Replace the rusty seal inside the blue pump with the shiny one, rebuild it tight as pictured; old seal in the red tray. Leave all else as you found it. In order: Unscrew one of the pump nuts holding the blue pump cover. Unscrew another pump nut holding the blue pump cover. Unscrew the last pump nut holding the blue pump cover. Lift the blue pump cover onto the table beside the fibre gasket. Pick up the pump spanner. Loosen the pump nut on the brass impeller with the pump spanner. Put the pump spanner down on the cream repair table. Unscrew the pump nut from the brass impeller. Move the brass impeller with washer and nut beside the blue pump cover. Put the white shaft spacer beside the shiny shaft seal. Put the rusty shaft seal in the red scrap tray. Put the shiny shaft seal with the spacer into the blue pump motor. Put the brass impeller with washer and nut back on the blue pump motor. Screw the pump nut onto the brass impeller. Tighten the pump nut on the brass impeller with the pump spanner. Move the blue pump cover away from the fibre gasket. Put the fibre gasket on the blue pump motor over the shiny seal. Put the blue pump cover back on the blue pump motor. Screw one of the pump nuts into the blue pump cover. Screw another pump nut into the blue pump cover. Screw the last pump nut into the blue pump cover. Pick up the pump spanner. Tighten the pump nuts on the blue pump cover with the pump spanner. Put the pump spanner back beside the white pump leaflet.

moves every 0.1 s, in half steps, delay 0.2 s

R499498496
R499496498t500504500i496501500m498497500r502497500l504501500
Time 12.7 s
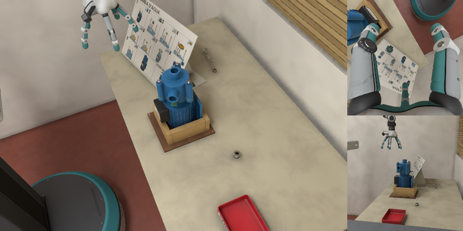C552 R432650459500600500459500591158t500410647i585472647m553573647r447573647l415472647e364528410

R499492498t500507500i493502500m496494500r504494500l507502500
R499492498t500510500i491503500m494492500r506492500l509503500
R499494496t500510500i490503500m494492500r506492500l510503500
Rt500509500i490503500m494492500r506492500l510503500
Rt500506500i490504500m494491500r506491500l510504500
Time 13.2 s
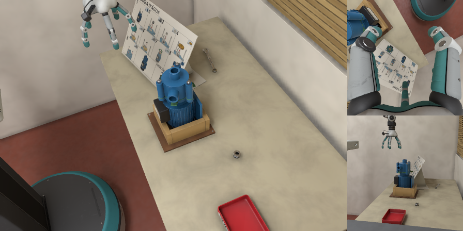C552 R432649460500600500459500591149t500417647i578474647m549567647r451567647l422474647e364528410

Rt500505500i490504500m494491500r506491500l510504500
Rt500505500i490504500m494491500r506491500l510504500
Rt500507500i490503500m493491500r507491500l510503500
R498496494t500507500i489503500m493491500r507491500l511503500
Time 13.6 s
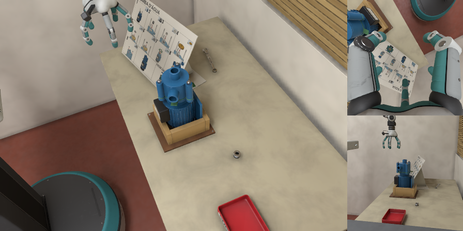C552 R432649459500600500459500591126t500427647i566479647m541556647r459556647l434479647e364528410

Rt500508500i489503500m493491500r507491500l511503500
Rt500508500i489503500m493491500r507491500l511503500
Rt500509500i489504500m493491500r507491500l511504500
Rt500509500i489504500m493491500r507491500l511504500
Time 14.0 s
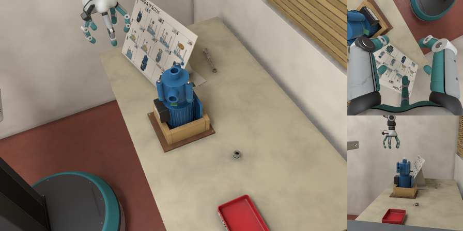C552 R431648459500600500459500591103t500435647i554482647m533546647r467546647l446482647e364528409

Rt500509500i489504500m493490500r507490500l511504500
Rt500510500i489504500m493490500r507490500l511504500 B503498500
Rt500510500i488504500m493490500r507490500l512504500 B510492498
Rt500511500i488504500m493490500r507490500l512504500 B521484496
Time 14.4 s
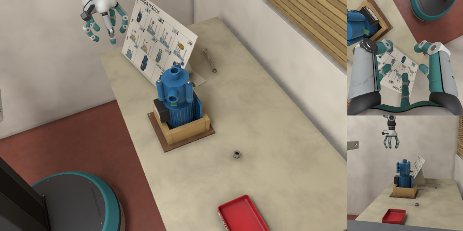C552 R431648459500600500459500591078t500446647i542487647m526535647r474535647l458487647e364528409

Rt500511499i488504499m493490499r507490499l512504499 B531477495
Rt500511499i488503499m493490499r507490499l511503499 B539471494
Rt500511500i489503500m493490500r507490500l511503500 B544467492
Rt500511500i489504500m493490500r507490500l511503500 B546465492
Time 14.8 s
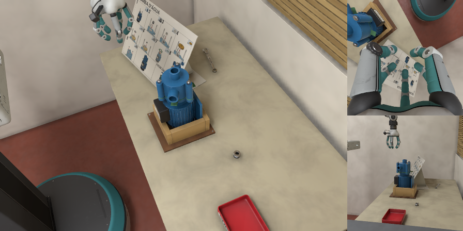C552 R441648456500600500460500592050t500459647i528491647m517524647r483524647l472491647e374528407

Rt500511500i493503500m495494500r505494500l510503500 B544466492
Rt500511500i494502499m497495499r503495499l506502499 B540469493
Rt500511500i496501499m498497499r502497499l504502499 B534475494
Rt500509500i499500499m499499499r501499499l501501499 B525482496
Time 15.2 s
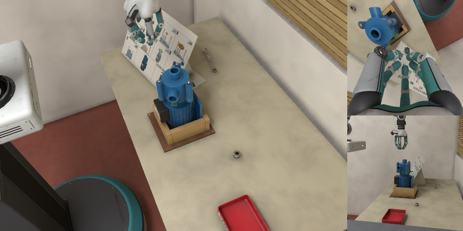C552 R468649447500600500462500593024t500473647i516495647m510513647r490513647l484495647e398528400

Rt500505497i489503495m493491495r507491495l511504495 B514489497
Rt500501500i499500500m499499500r501499500l501500500
Rt500503500i500500501m500500501
Rt500507497i493504495m495493495r505493495l508503495
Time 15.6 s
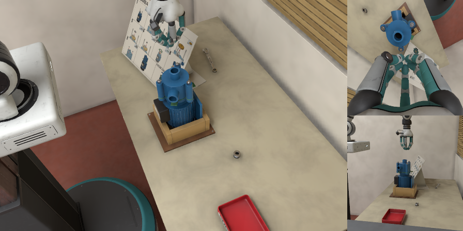C552 R482649442500600500464500593011t500485646i512496645m507510646r493510646l489496646e411528395

Rt500500501i501501500m500500501r500500501l499500500
Rt500501501i501500501l498500501
Rt500502499i498501499m498498498r502498498l502501499
Rt500501500i501500501m500500499r500500499l499500501
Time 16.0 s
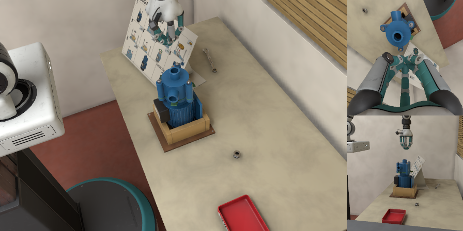C552 R481648442500600500464500593007t500487645i510496645m506509646r494509646l491496645e411528396

R497498497t500501500
Rm500501501r500500501
hold
E507502
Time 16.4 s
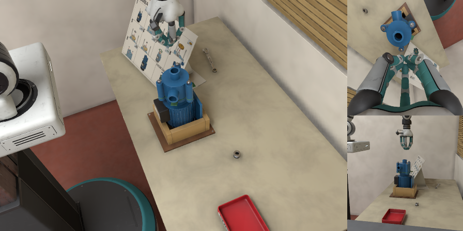C552 R482648442500600500464500593010t500486647i511496646m507510646r493510646l489496646e412528395

E529507
E562515
E594523
E612528
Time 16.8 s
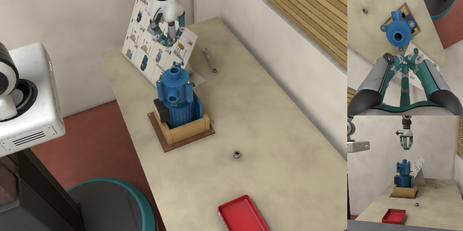C552 R482649442500600500464500593010t500486647i512496647m508511647r493511647l488496647e412528396

E610528
E589522
E555513
hold
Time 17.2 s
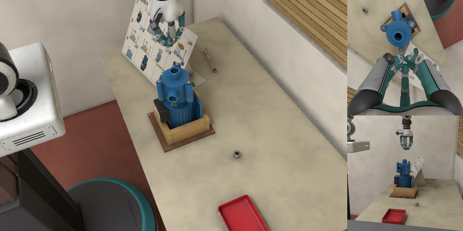C552 R482649442500600500464500593010t500486647i512496647m508511647r493510647l488496647e412528396

hold
hold
hold
hold
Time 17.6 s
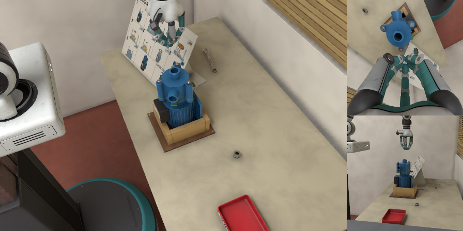C552 R482649442500600500464500593010t500486647i512496647m508511647r493510647l488496647e412528396

hold
R505502489500520500500
R511506480502544500500
R518510469501572502500
R522514460501594504500
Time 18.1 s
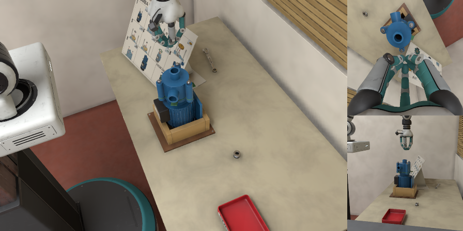C552 R482649441500600500473500596010t500486647i512496647m508511647r493510647l488496647e412528395

R527516455501608504500
R528518453501614504500
R528518453499616504500
R528518453499612506500
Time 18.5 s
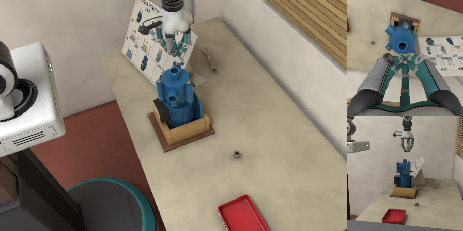C552 R488653433497600502543500590010t500486647i512496647m508511647r493510647l488496647e416529394

R524516461499598506500
R518512467499580506500
R512506476499556504500
R506504483500536502500
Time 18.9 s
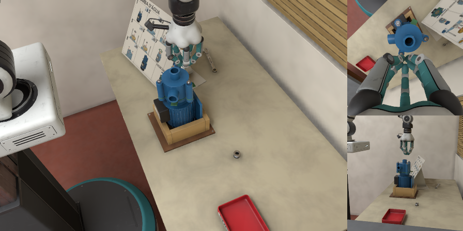C552 R493657425495600504594503534010t500486647i512496647m508511647r493510647l488496647e421531392

R502502490498520500500
R501500494498512500500
hold
hold
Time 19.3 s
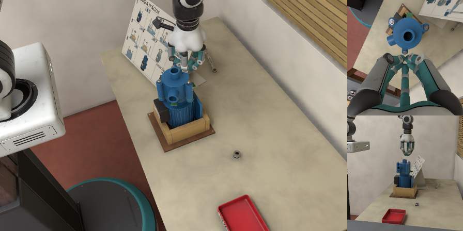C552 R495658422495600504599505510010t500486647i512496647m508511647r493510647l488496647e423532391

hold
hold
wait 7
R499520496502504500500
R499542496502508500500
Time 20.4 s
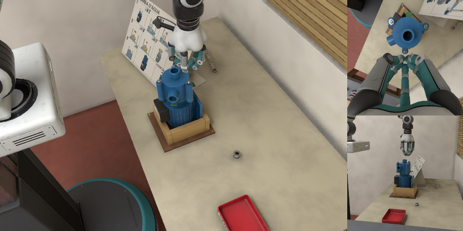C552 R495658422495600504600505509010t500486647i512496647m508511647r493510647l488496647e423532391

R501560496500510500500
R500564498500510500500
R499554498500508500500
R499536498t500503499i498501500m498497499r502497499l502501500
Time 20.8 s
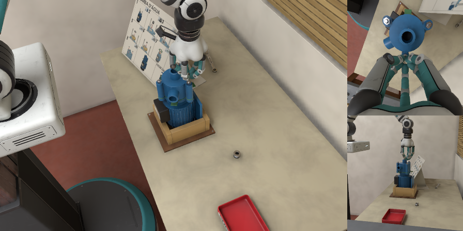C552 R495668421494600505600506503010t500486647i512496647m508511647r493510647l488496647e428535392

R499516498t500506499i495502500m497495499r504495499l505502500
Rt500502499i499500499m499498499r501498499l502501499
Rt500506496i492503495m494492494r506492494l509503494
R499506498500492500500
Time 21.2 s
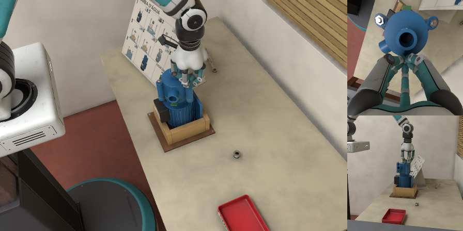C552 R496674421495600505600505500009t500488648i511496648m508510648r493510648l488496648e432538394

R499504498502454499500
R497504497505414497500
R497504497505396495500
R497506497505392495500t500503499i493501496m496495497r507494495l507505496
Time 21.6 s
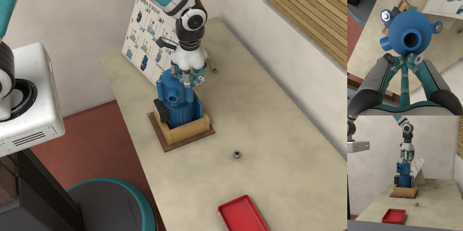C552 R496674421494600505597504523006t500489645i511497646m506509646r492509647l490496646e432538394

R497506497505392495500i494499497m497496498r505494496
R497506497505390495500
R497506497507390496500t500504498i492501496m496494496r504495496l506503497
R497508497507390496500t500505497i491501495m496493495r505494495l507503496
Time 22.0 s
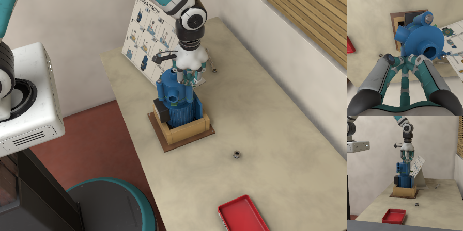C552 R496673422495600505552499585002t500490646i510498646m505508645r495507645l492497645e432538394

R497508497505392495500t500506497i490502495m495492495r505493495l508503495
R497508497505392495500t500506496i489502493m494491493r506492494l509503494
R499508498505390495500t500507496i488503493m493490493r506491494l511503494
R499508496506390493500t500506496i487503492m492490492r507490492l512504492
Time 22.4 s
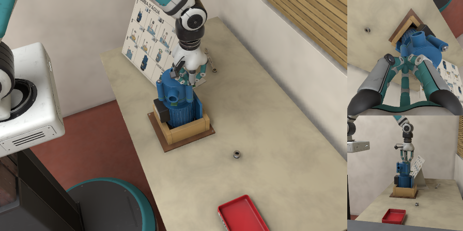C552 R496673422494600505475494597001t500492644i510498645m505507645r495506645l492497645e432538394

R499508496506390493500t500507496i486503491m492489491r508489492l513504492
R499508498505390495500i485504491m491488491r509488491l514504491
R499508498505392495500t500508495i484504490m491487490r510487490l516505490
R499508498505398495500t500509495i483504489m490486489r511486489l517504489
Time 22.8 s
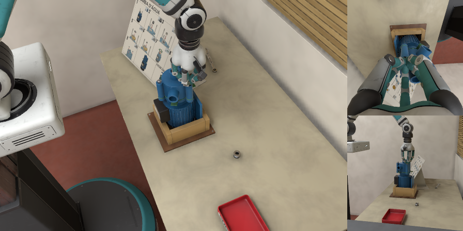C552 R495673422495600505413493549001t500492644i509498645m505507645r495507645l491497645e432538394

R499508498505436497500t500498501i498499499m499499499r501499499l502500499
R499508496502476499500t500508495i485504490m491487490r509488490l515505490
Rt500513491i478506484m487481484r514482484l521507484
Rt500510494i483505488m489485488r511485488l519506487
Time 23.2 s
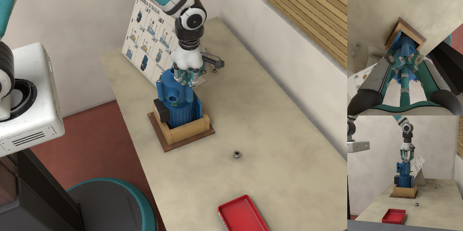C552 R495673422495600505400495493002t500492644i510498645m506508645r494507645l490497646e432538394

R500498498t500510494i482505488m489485488r512485488l519506487
Rt500511493i481506487m488484487r513484486l520506486
R500500498
Ri481505487m489484487r512484487
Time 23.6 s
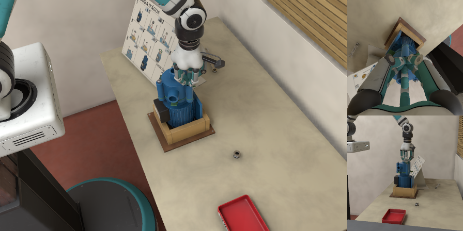C552 R496673421495600505400495492001t500492644i509498645m505507645r494507645l491497645e432538394

R499498498
Rt500509494i483505488m490485488r511486488l518506488
Rt500505497i488503493m493490493r508490493l512504493
Rt500501499i495502497m496495497r505495497l506502497
Rt500500499i496502498m497496498r504496498l504502497
Rt500498500i500501499m499499499r501499499l501501499
Rt500497501i503500501m501501500r499502500l497500500
Rt500495501i505500500m503503500r498504500l495500500
